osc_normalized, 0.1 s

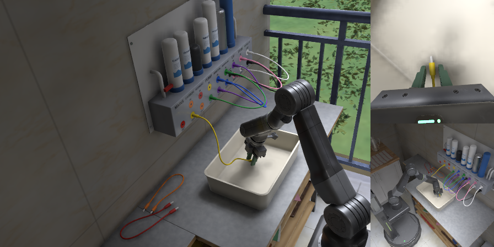R 543 -256 830, 24 3 -97, -81 55 -18, 28. Base. Camera -32 890 1992, 52 -63 -58, -82 -55 -13

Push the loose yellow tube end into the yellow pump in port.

[0.000, 0.000, 0.000, 0.000, 0.000, 0.000, 0.99, 0.000, 0.000, 0.000]
